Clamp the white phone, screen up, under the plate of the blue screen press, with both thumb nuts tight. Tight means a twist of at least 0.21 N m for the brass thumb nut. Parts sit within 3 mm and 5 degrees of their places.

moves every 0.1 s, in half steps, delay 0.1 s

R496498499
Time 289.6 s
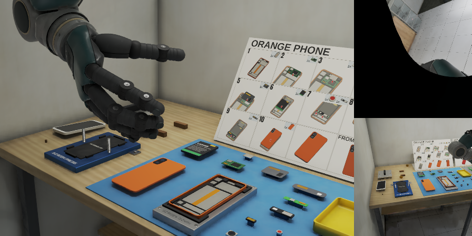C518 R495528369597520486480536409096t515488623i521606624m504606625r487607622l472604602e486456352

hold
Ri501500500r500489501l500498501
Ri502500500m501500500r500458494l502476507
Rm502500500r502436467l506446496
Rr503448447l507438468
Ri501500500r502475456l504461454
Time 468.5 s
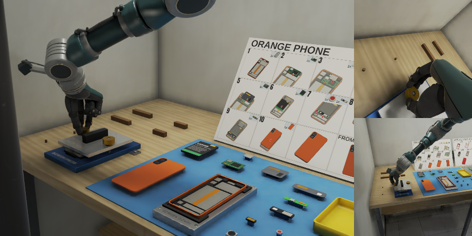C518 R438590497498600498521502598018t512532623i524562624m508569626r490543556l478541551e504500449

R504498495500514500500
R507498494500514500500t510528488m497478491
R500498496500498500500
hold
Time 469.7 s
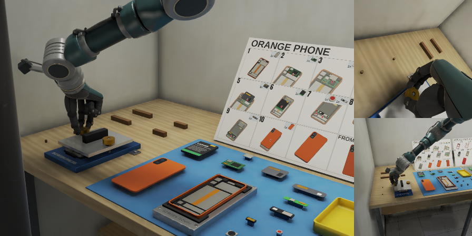C518 R438590497497600498525502597018t516532623i524562624m506568625r490543556l478541551e503501449

Rt503512496i499496498m500491497
Rt500499500i500501500m501500500
Rm500501500
Rt500498500i500501500m500501500
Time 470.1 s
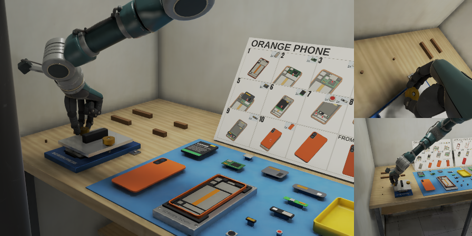C518 R438590497498600498525502597020t515531623i523563624m506569626r490543556l478541551e503501449

Rt500498500i500502500m499502500
Rt500496500i500504500m500503500
Rt500493500i500508500m500505499r500500503l500500503
Rt500493501i500506501m500503500r500499504l500499503
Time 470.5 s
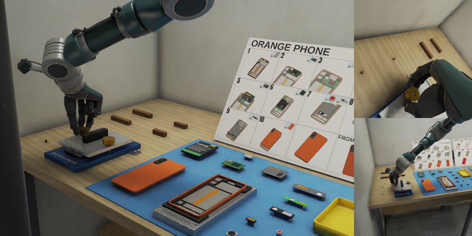C518 R437590497497600498525503597027t515528623i524567625m506572626r490543556l478541551e502501449

Rm500500499r500498507l501498506
Rm500498500r500499504l500499504
R500486496r500501504l500500503
R502466494500502500500r500500502l500500502
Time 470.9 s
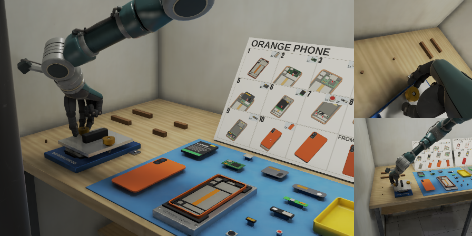C518 R437590497497600498525503597036t515522624i524572625m506573625r490541563l478540557e502501449

R518458481500492500500r500500502
R540464464501480498500
R560480446501468498500r500499501l500500501
R567490439500462500500r500499501
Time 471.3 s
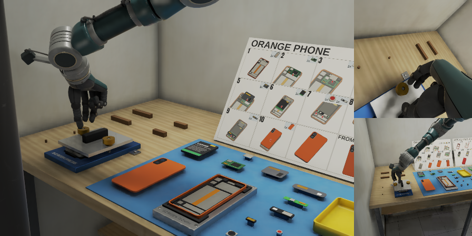C518 R443583493498600498517502599036t515522624i524572625m506573625r490541565l478539558e509495448

R565496440500464500500
R555498449500468500500r500500501l501500501
R536506463500478500500
R523516475500486500500
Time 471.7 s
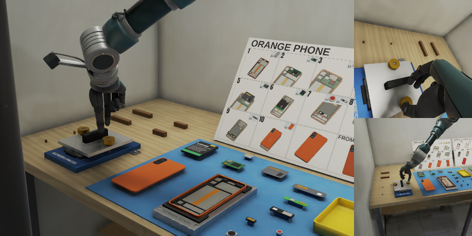C518 R456582482498600498493502600036t515522624i524572625m506573625r490540566l479539559e521482443

R512516485500492500500
hold
hold
hold
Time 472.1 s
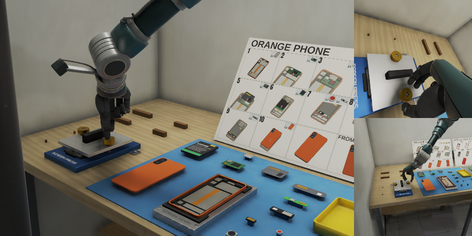C518 R458585480498600498488502599036t515522624i524572625m506573625r490540566l479539559e523480442

hold
hold
hold
R501498498
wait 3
R499506497
R498512499
R498518499
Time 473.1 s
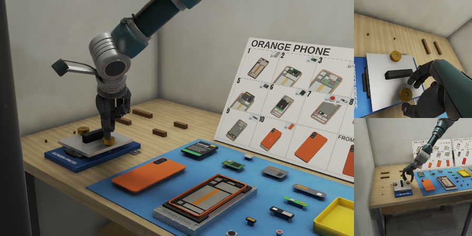C518 R458585480498600498488502599036t515522624i524572625m506573625r490540566l479539560e523480442

R498520499
R499518497
R501512498
hold
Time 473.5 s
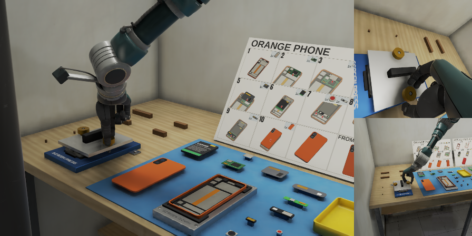C518 R458589480498600498489502599036t515522624i524572625m506573625r490540566l479539560e521483442

hold
hold
Rt500505500i500494500m500494500
Rt500511500i500489500m500489500
Rt500505499i500497499m500498499
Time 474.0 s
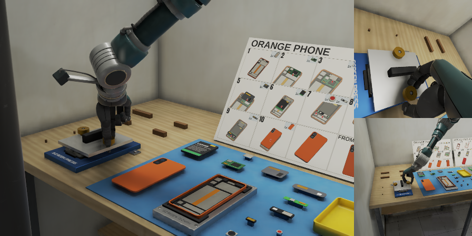C518 R458590480498600498489502599031t515524624i524569626m506570625r490540566l479539560e521483442

R499500497t501514496i499493497m500494497r500500498l500500498
Rt503526490i498488495m500489494r500500497
Rt504532487i498483495m499485494l500500497
Rr500500497
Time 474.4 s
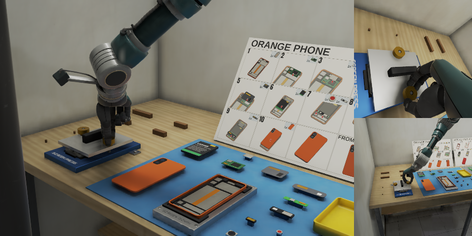C518 R458590480498600498489502599021t515530623i524566625m506566624r490540564l479540558e521484442

Rt504531487i497482494m499485494r500500497l501501498
Ri497482494m500485494l501501498
Rr500500497l501501498
Rl500500498
hold
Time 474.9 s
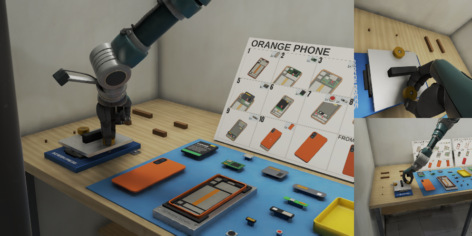C518 R458590480498600498488502599020t515530623i524566625m505565624r490540560l479541554e521484442

Rr500501497l500500498
R499498497500506500500
R499498497500518500500
R499498497500530500500r499501499l500501499
R499498497500534500500
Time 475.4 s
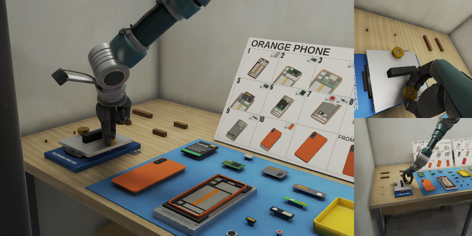C518 R458590480498600498494502600020t514530623i524565625m506566624r491541557l479541552e521485442

R499498497500534500500e486514507
R499498497500534500500t509532486r500501499
R501498498500536500500
R501498496498536499500t513532486m499484493r500501499l500500499
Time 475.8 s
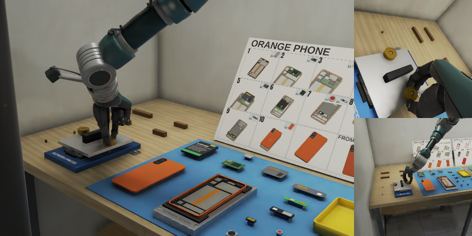C518 R457590480498600498517502599020t509530623i524564625m506566625r490542557l478542552e518488443

R501498496498530499500
R503498497500522500500
R504498495501516498500i497486495m499481493
R504498495501514498500
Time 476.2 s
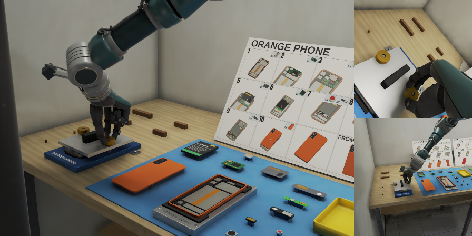C518 R457590481497600498536503593018t513531623i524562624m506568625r490543556l478542551e516492444

R504498495499512497500
R507498494498512499500
R499498497500500500500t510530487m500481492
hold
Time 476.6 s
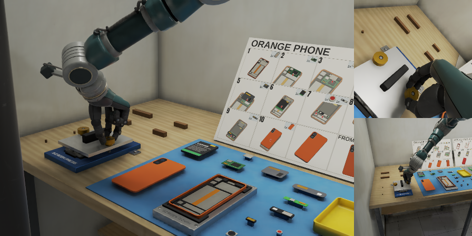C518 R457590481498600498543503590018t513532623i524562624m505568625r490543556l478542551e515493444

R501498496
hold
hold
R504498495500508500500
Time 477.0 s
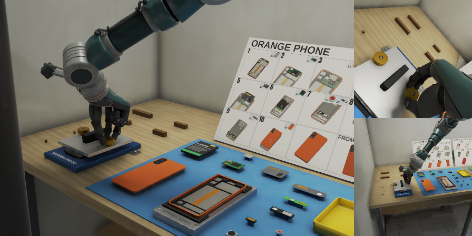C518 R457590481498600498542503591018t515532623i524562625m506568625r490543556l478542551e515493444

R504498495500514500500
R504498495500514500500
hold
hold
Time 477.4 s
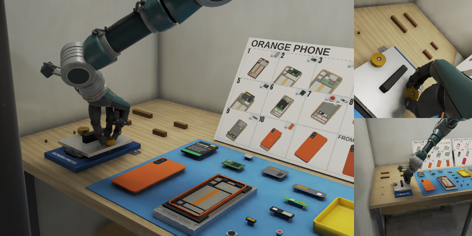C518 R457590481497600498547503588018t514532623i524562625m507568625r490543556l478542551e514494444

hold
Rt509529487i497488495
hold
hold
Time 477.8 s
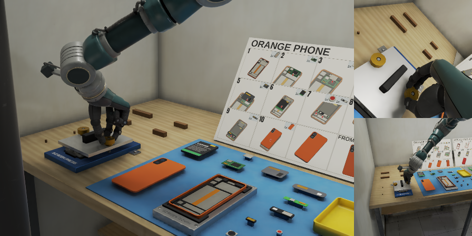C518 R457590481497600498547503588018t515532623i524562625m507568625r490543556l478542551e514494444

R499498497500500500500
hold
hold
R501498496
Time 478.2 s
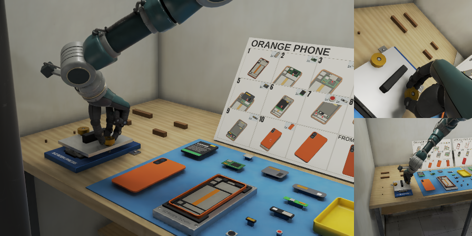C518 R457590481497600498547503588018t515532623i524562624m506568625r490543556l478542551e514494444

R499498497500500500500
hold
hold
hold
Rt506521492i498491497m499486494
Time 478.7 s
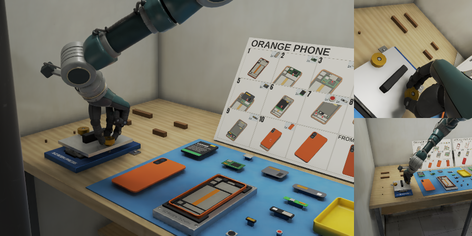C518 R457590481497600498546503589018t515532623i523562624m506568625r490543556l478542551e514494444

Rt502506499i500498500m500496499
Rt500499500i500501500m500501500
Rt500499500i500501500m500501500
Rt500499500i500502500m500502500
Rt500498500i500502500m500502500
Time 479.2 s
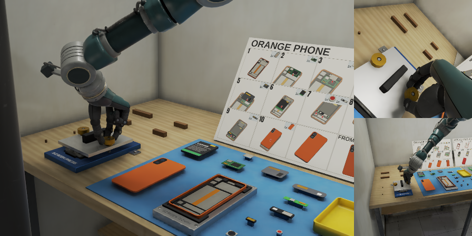C518 R457590481497600498547503588023t515529624i524564625m506570625r490543556l478542551e514494444

Rt500493500i500506500m500505500r500499502l500499501
Rt500493500i500507500m500505500r500499504l500499504
Rt500494501m500502500l501498506
Rm500498500r500499506
R499494497l500500502
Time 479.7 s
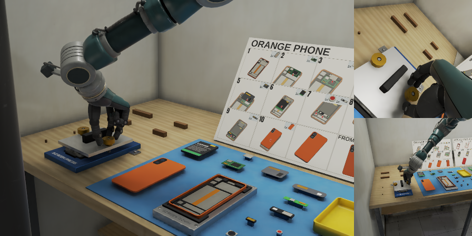C518 R457590481497600498547503588035t515523624i524571625m506575625r490542559l478540554e514494444

R501476496501502498500r500500503l500500502
R502454494503502499500r500500502
R500436494513502501500r500500502l501499503
R498432493523500501500l500500502
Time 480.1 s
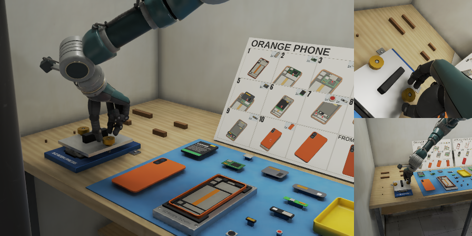C518 R457585481498600499548502588036t515521625i524572625m506572625r490541564l478540557e515492444

R497440492530500499500r500499501l501500501
R497452492535500499500r500499501
R499458491539500500500
R499460491539500500500
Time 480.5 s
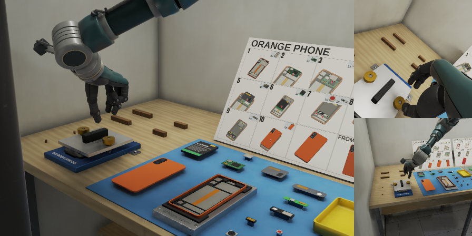C518 R457573481498598518548485587036t515521625i524572625m506572625r490540565l479539559e518489443

R499460491539500500500
R497462490537500500500
R497462490539500500500
R497464490539500500500
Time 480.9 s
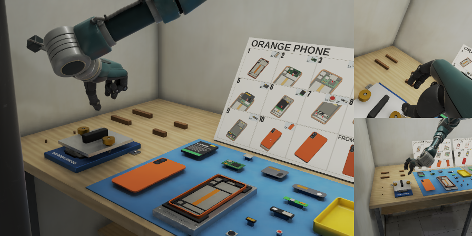C518 R457565481497590543548464580036t515521625i524572625m506572625r490540566l479539559e519491441

R499464491539502498500
R498464493537502500500e492516499
R498468493532500500500e492512499
R498474495528500500500e498514493
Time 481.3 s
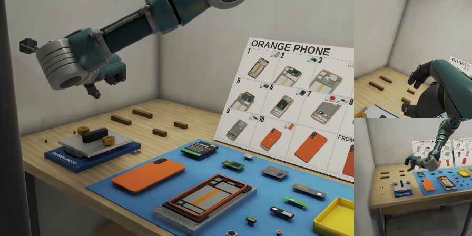C518 R457557480498576565548444567036t515521625i524572625m506572625r490540566l479539559e517495440

R498480493522500500500e501516486
R500486494515500500500e503512488
R500492496
hold
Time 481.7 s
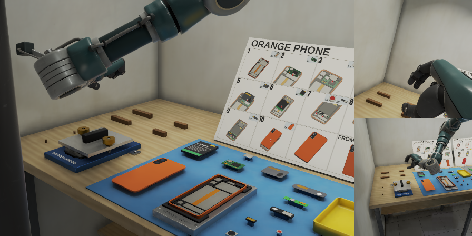C518 R457552480497565576549435558036t515521625i524572625m506572625r490540566l479539559e517498438

R498498499
hold
hold
hold
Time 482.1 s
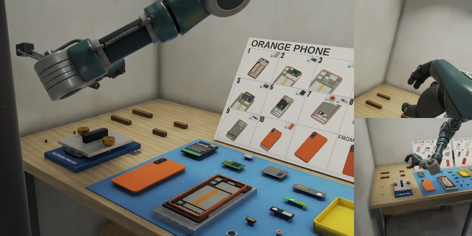C518 R457552480497565576549434558036t515521625i524572625m506572625r490540566l479539559e517498438

hold
hold
hold
hold
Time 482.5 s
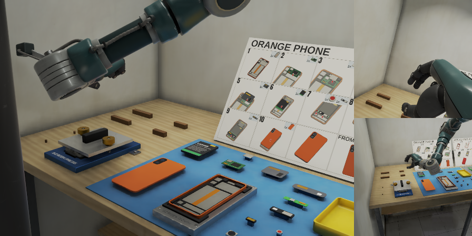C518 R457552480497565576549434557036t515521625i524572625m506572625r490540566l479539559e517498438

hold
hold
hold
hold
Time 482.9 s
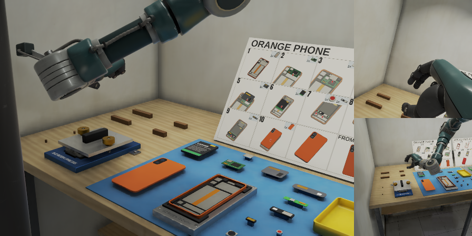C518 R457552480497565576549434557036t515521625i524572625m506572625r490540566l479539559e517498438

done
